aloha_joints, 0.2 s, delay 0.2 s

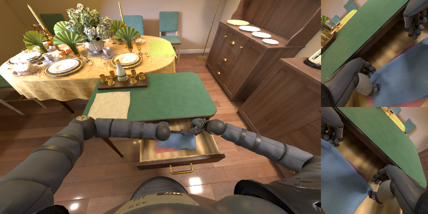R joints 15 61 -47 120 25 -58 52, 430 -261 719, -7 0 -100, 99 11 -7, 25, tips 15 26 124, 21 66 125, 4 67 125, -13 67 121, -28 69 109. L joints 62 10 -103 100 26 -79 95, 430 -69 714, -7 0 -100, -99 14 7, 25, tips 15 -27 124, 21 -67 125, 4 -67 125, -13 -67 122, -27 -69 109. Torso joints 644. Base. Head -6 50. Camera 127 -8 1351, 64 -7 -77, -11 -99 0
[1.084, 0.173, -1.797, 1.740, 0.451, -1.381, 1.658, 0.26, 0.015, -0.027, 0.124, 0.021, -0.067, 0.125, 0.004, -0.067, 0.125, -0.013, -0.067, 0.122, -0.027, -0.069, 0.109, 0.262, 1.060, -0.821, 2.088, 0.442, -1.018, 0.903, 0.26, 0.015, 0.026, 0.124, 0.021, 0.066, 0.125, 0.004, 0.067, 0.125, -0.013, 0.067, 0.121, -0.028, 0.069, 0.109, 0.644, 0.000, 0.000, 0.000, -0.105, 0.871]

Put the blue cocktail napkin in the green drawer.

[1.092, 0.171, -1.801, 1.776, 0.413, -1.424, 1.678, 0.26, 0.015, -0.027, 0.124, 0.021, -0.067, 0.126, 0.004, -0.067, 0.125, -0.012, -0.067, 0.122, -0.027, -0.069, 0.109, 0.236, 1.085, -0.804, 2.130, 0.394, -1.003, 0.937, 0.26, 0.015, 0.026, 0.124, 0.021, 0.066, 0.125, 0.004, 0.067, 0.125, -0.013, 0.067, 0.121, -0.028, 0.069, 0.109, 0.644, 0.000, 0.000, 0.000, -0.107, 0.871]
